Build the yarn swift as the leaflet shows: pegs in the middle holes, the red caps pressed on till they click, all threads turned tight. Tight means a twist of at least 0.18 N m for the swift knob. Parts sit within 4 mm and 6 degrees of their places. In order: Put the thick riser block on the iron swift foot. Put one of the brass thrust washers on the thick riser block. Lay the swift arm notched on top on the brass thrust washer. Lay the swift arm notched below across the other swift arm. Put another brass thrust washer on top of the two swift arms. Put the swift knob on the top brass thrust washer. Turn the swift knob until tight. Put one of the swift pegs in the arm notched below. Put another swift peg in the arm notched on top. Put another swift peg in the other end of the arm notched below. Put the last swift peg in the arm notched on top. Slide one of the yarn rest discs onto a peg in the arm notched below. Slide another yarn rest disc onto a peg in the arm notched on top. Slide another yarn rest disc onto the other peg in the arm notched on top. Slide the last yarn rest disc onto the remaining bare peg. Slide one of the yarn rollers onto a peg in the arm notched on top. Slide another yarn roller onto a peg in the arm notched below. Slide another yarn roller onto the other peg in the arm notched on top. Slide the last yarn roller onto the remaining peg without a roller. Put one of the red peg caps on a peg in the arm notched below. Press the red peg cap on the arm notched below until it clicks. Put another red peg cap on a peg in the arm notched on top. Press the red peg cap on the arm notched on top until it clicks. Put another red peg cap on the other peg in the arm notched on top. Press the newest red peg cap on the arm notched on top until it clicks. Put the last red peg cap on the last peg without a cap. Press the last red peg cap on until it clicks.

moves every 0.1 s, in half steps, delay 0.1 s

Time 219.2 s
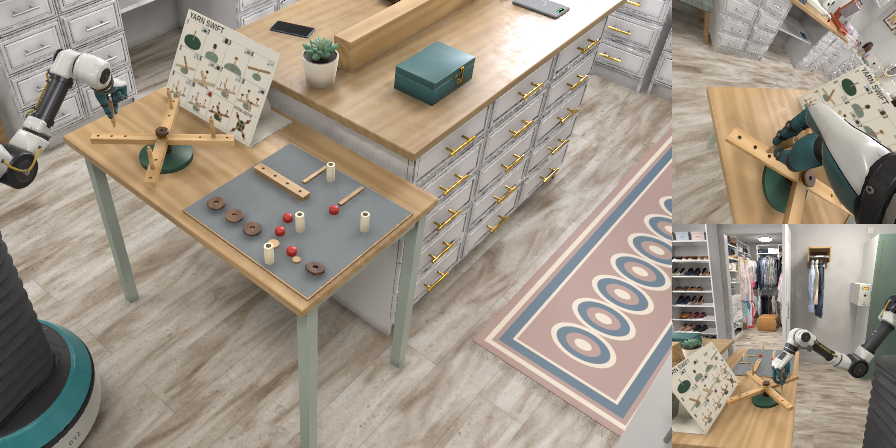C543 R345781661500600500494500600003t515536624i525552626m506557625r490542558l478541553e306766580

R490518503
R498512500
hold
hold
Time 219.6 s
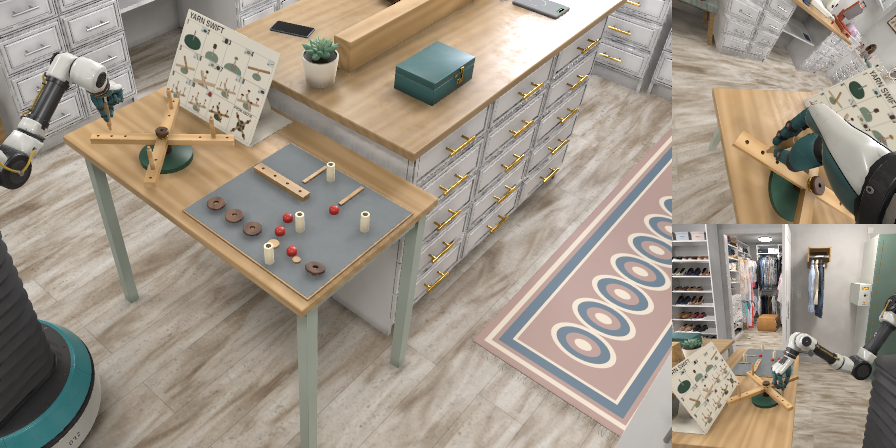C543 R343784662500600500493500600003t515536624i525552626m506557625r490542558l478541553e303767581

R496496498
hold
hold
hold
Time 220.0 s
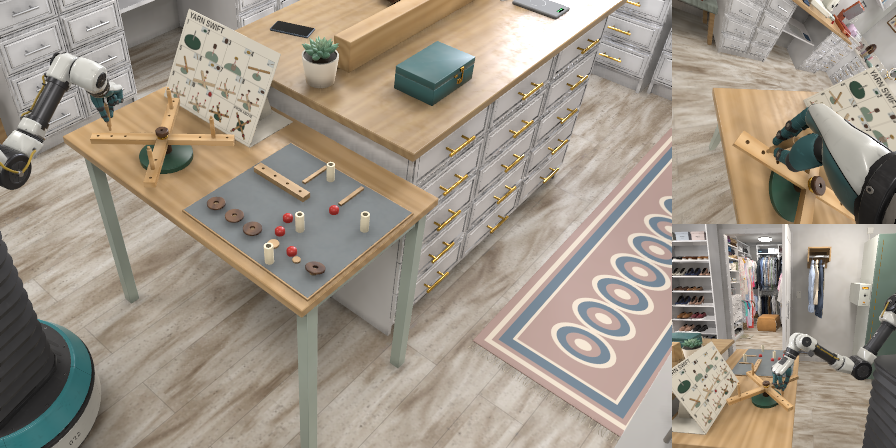C543 R342785662500600500493500600003t515536624i525552626m506557625r490542558l478541553e302767580

R494508494506500498500
R489518491512498495500
R489518491510498495500
R496510496
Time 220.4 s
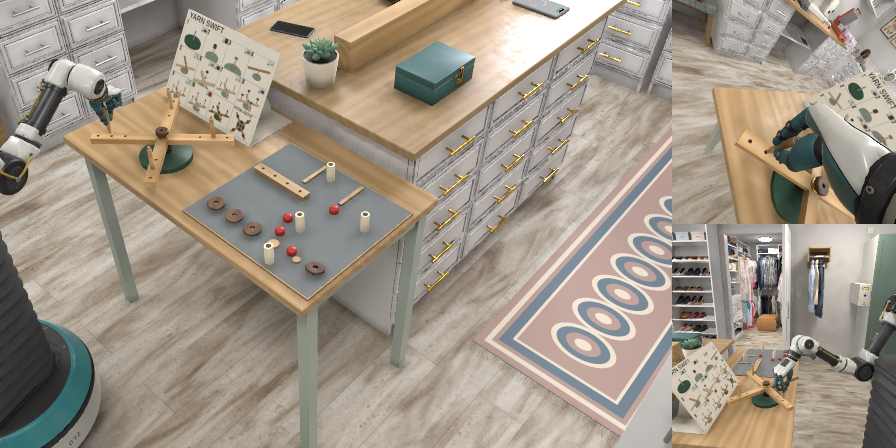C543 R341787661502600505492495600003t515536624i525552626m506557625r490542558l478541553e301769577

R500506502
R500506502
R500504502
R498504502
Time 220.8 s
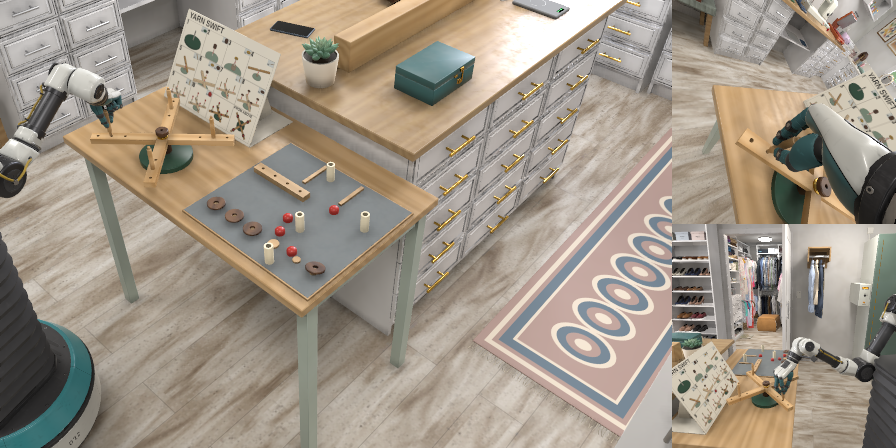C543 R342789661503600506492495600003t515536624i525552626m506557625r490542558l478541553e300770576

R498504500
R496504498
hold
R498500498
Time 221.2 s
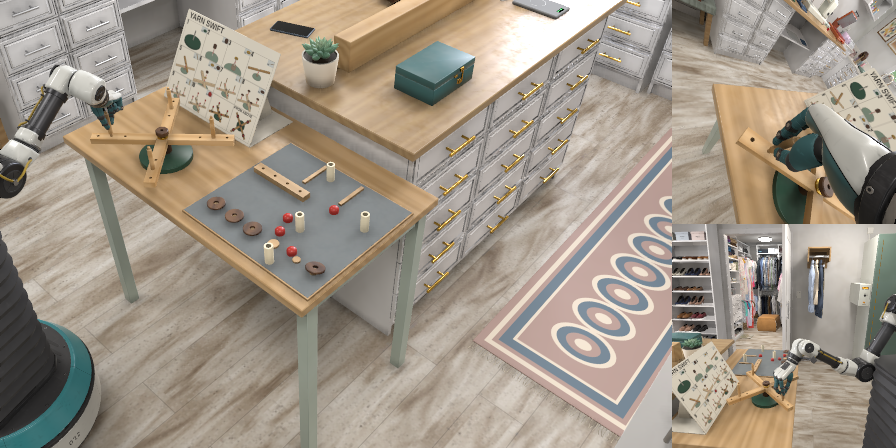C543 R342791661503600506492495600003t515536624i525552626m506557625r490542558l478541553e300770576

hold
hold
hold
R496506500
R496514500
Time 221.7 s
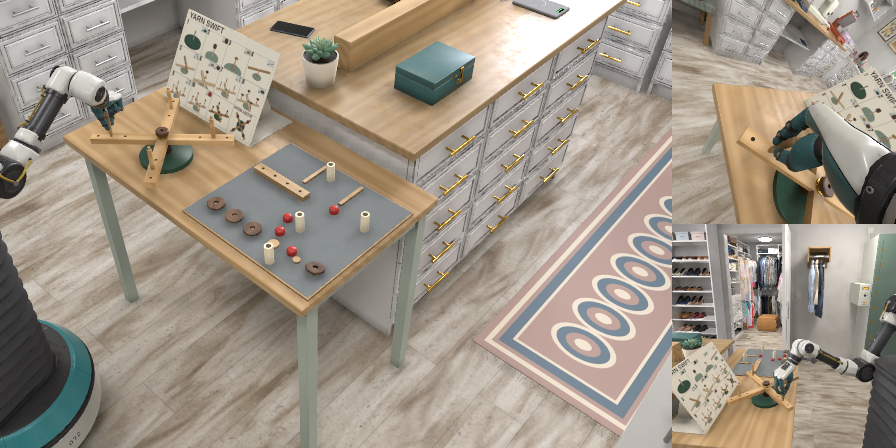C543 R342791661503600506492495600003t515536624i525552626m506557625r490542558l478541553e300770575

R498512498
hold
hold
hold
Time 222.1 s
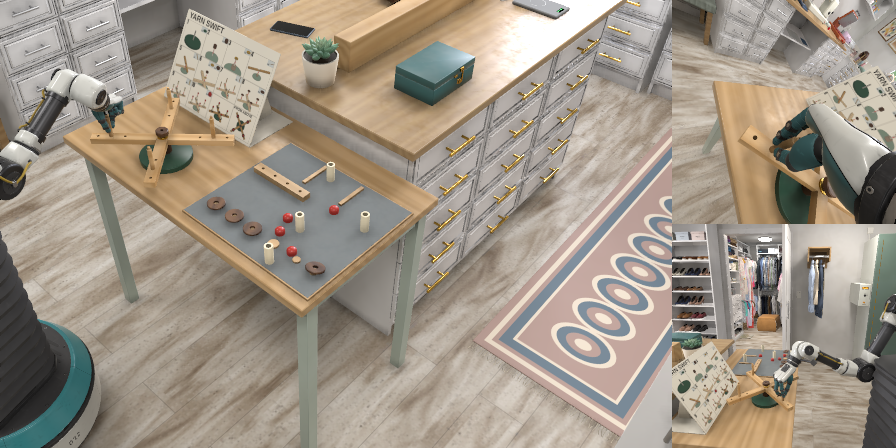C543 R342794661503600506492495600003t515536624i525552626m506557625r490542558l478541553e300771575

R496496500t501503499i499498499m500497499
R496494500t500501500i500499500m500499500
Rt500498500i500502500m500502500
R498494500t500496500i500504500m500505500
